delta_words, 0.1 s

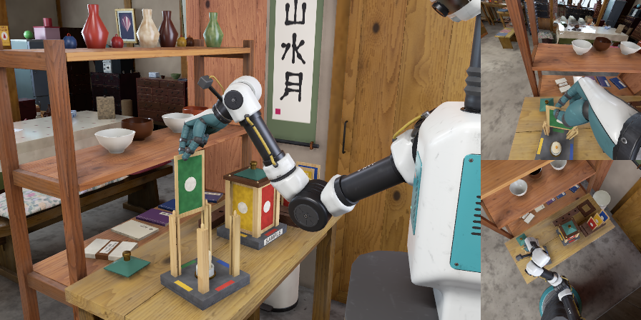R -140 286 1047, -40 86 -30, -61 0 79, 0, tips 16 36 124, 17 51 125, 6 45 63, -11 43 56, -22 42 51. Base. Camera 640, 0 27 96, 100 -1 0

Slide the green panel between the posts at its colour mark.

R down 33t502510497i501490496m500500500r500500500l500500500 B500500500
